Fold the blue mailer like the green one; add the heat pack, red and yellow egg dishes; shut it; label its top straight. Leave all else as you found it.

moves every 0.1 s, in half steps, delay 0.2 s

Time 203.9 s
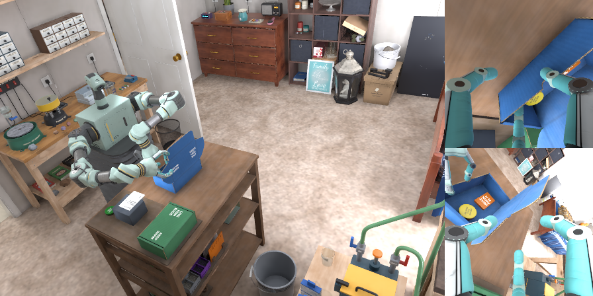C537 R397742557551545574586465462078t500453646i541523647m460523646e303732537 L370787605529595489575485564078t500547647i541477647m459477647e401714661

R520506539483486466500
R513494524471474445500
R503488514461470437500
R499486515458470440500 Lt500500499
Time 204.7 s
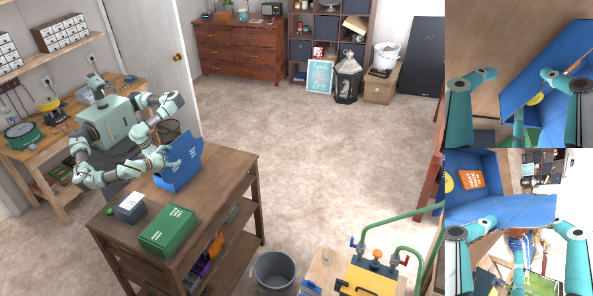C537 R402742568555542572559419502078t500452646i538526646m460523646e302737537 L370786605529595489575485565079t500547646i541477647m458476647e400714661

R492510521448484474500i504496500 Lm504501500
R494514521452486480500 Lm505501500
R496522518460490487500t500500501i506496501
R499530515466494494500 Lm506501500
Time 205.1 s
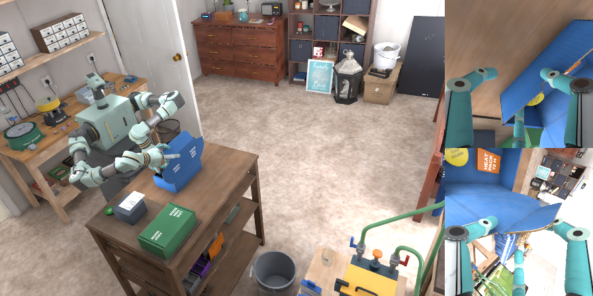C537 R400743571557553563540415535075t500455646i536526646m460523646e300733536 L370787605529595489575485565080t500547646i541477647m456476647e400714661

R500536511475500504500t500497501i507495501
R500536506481508510500i507494501 Lm507501499
R497530501484516515500t500496500i506493501
R493522495482524521500t500496500 Lm507501499
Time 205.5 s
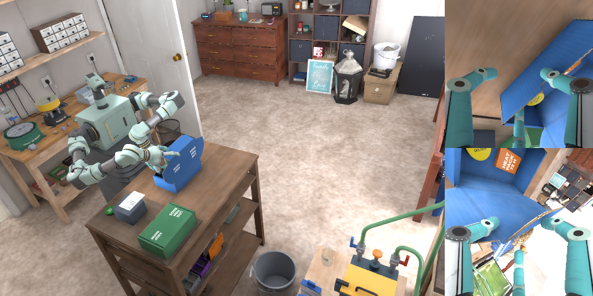C537 R400747573557561555536421551076t500456647i539526646m460523646e300732536 L370787605529595489575485565079t500547646i541477647m457476647e400714661

R490508492475532527500t500496500i502494500
R486496491467536531500i500494500 Lm507502500
R484484490457532525500t500503499i496497499m504498500
R484476490450526516500t500508499i490496499m508496499e516412525
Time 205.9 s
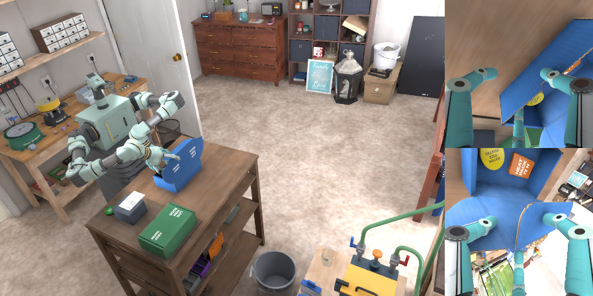C537 R399751572555573540552433553082t500452647i547525647m460523646e300726537 L371787605529595489575485565079t500547646i541477647m458476646e401714661

R486474491446518508500t500509499i488496499m508495499e515414529
R490474492445508503500t500498501i494498500m497502501e515426529
R497478497451486499500i497498500 Lm506502499
R506482500462466494500i498497500
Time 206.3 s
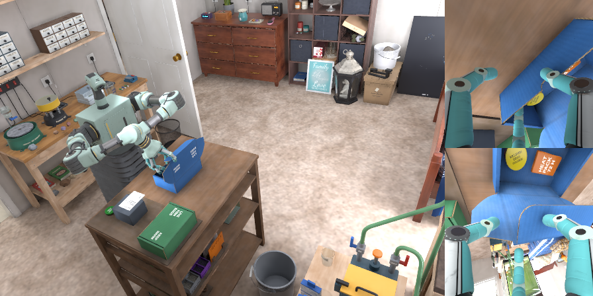C537 R396748568550587507568456559072t500458646i543525646m466520645e302710541 L371787605529595489575485565078t500547646i541477647m459476647e400714661

R513488499477450494500t500498500
R514494497489444494500
R509502493506454489500i499496501
R505508493524470481500
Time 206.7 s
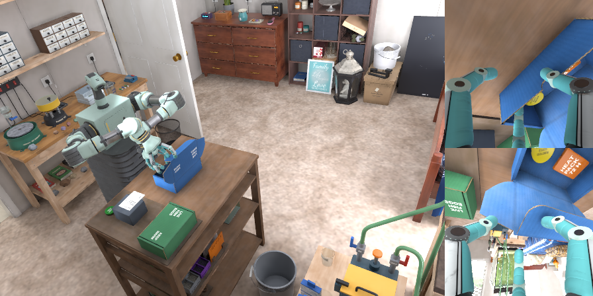C537 R397744567552585493556472578078t500453647i541525646m460523647e302704543 L371787605529595489575485565077t500547646i541477647m460477647e400714661

R498514489543490475500i499495501
R494518487556502474500 Lm504501500
R493522489555508478500i499495500 Lm504500500
R495516490547508481500
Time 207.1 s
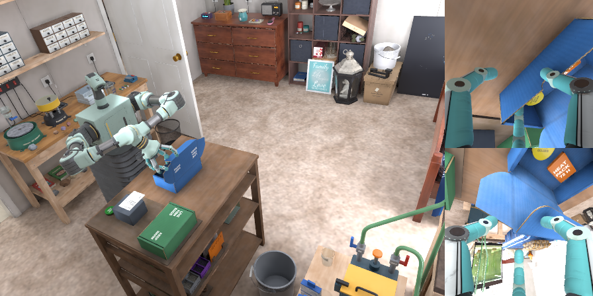C537 R398745566562577518534453582078t500453647i541525647m460523647e295718536 L371787605529595489575485565077t500547646i541477647m460477646e400714661

R498508495529506490500
Ri497495499
hold
R500500504501500498500i496496499 Lm503499499
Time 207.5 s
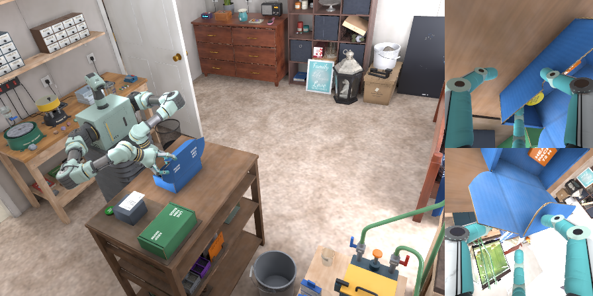C537 R398748564569564534531431566079t500453647i542524647m460523647e290728533 L371787605529595489575485565077t500547646i541477647m460478647e401714661

Ri496496499
R499502502i495496499
Rt500500499 Lm503499500
L500496500500494500500
